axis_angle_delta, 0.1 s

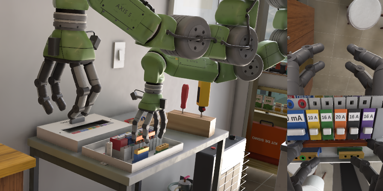R 373 107 912, 0 0 -100, 0 -100 0, 105, tips 19 -61 146, 18 60 146, -18 36 147, -18 -38 147. L 207 643 1125, 0 0 -100, -99 -11 0, 39, tips 18 28 146, 18 -27 146, -18 -27 146, -18 28 147. Base. Camera -324 1145 1313, 57 -80 -21, -80 -59 8

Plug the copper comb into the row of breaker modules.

right position: 0.0 0.0 -0.3; gripper: 9.1; thumb: 0.0 0.7 0.1; index: 0.0 -1.1 0.1; middle: 0.0 1.1 0.0; ring: 0.0 -1.1 0.0
left position: 0.0 0.0 0.0; gripper: 3.8; thumb: 0.0 0.0 0.0; index: 0.0 0.0 0.0; middle: 0.0 0.0 0.0; ring: 0.0 0.0 0.0
base: 0.0 0.0 0.0
